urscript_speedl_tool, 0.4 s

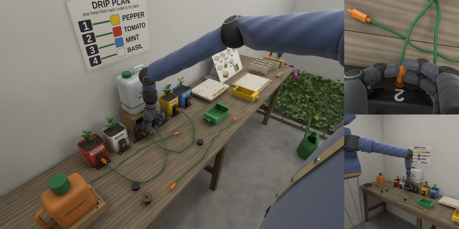R -122 769 832, 0 100 -1, -61 -1 -79, 5, tips 0 -15 158, 15 11 160, -15 14 160. Base. Camera 1566, -1 61 79, 100 2 0

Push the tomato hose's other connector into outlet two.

speedl(in_tool([-0.028, 0.000, -0.005, 0.00, 0.00, 0.00]), a=5)
rq_move(255)
set_thumb([0.000, 0.008, -0.006])
set_index([0.000, -0.006, -0.004])
set_middle([0.000, -0.007, -0.004])
set_base([0.000, 0.000, 0.000])
